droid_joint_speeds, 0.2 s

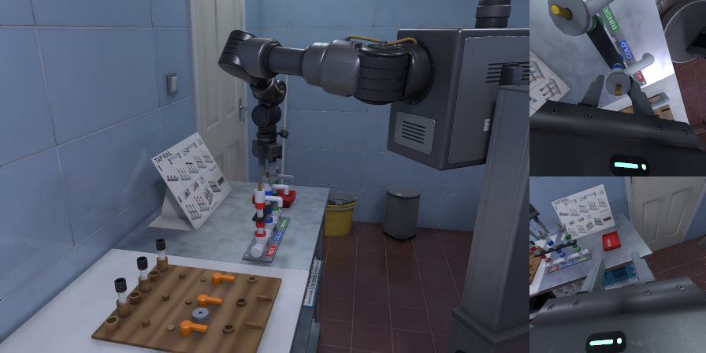R joints 80 54 -124 105 20 -7 -104, 605 -215 294, 66 67 -35, 71 -70 0, 48. L joints 97 31 -125 86 -59 8 -114, 569 302 224, 0 0 -100, -98 -19 0, 47. Torso joints 932. Camera -646 788 682, 88 -35 -33, -37 -93 -1

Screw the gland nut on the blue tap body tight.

[0.00, 0.01, 0.00, 0.00, 0.00, 0.00, 0.00, 0.57, -0.18, 0.10, 0.41, -0.03, -0.31, -0.17, 1.98, 0.58, 0.000]
